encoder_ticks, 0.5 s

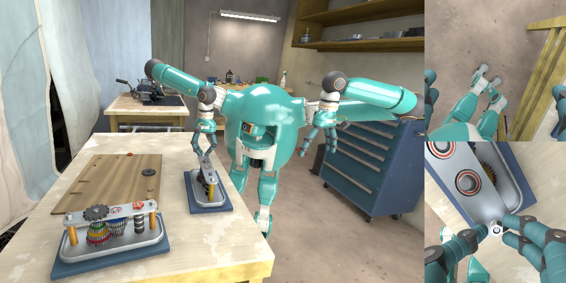R joints 136 83 -99 137 106 -75 167, 363 -191 128, 1 0 -100, 1 -100 0, 15, tips 0 -17 145, 12 16 146, -12 15 146. L joints 114 89 -57 131 -63 99 26, 358 231 218, 0 0 -100, 69 -73 0, 126, tips 0 75 145, 12 -74 147, -12 -74 147. Torso joints 388. Base. Camera 1170 75 503, -90 -26 -36, -30 95 7
3591,2992,923,3603,3253,1192,3947,15,0,-17,145,12,16,146,-12,15,146,3350,3062,1397,3539,1336,3179,2345,126,0,75,145,12,-74,147,-12,-74,147,388,0,0,2048

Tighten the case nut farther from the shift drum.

3545,2997,976,3610,3246,1170,3268,15,0,-17,145,12,16,146,-12,15,146,3349,3061,1396,3539,1335,3178,2345,126,0,75,145,12,-74,147,-12,-74,147,389,0,0,2048
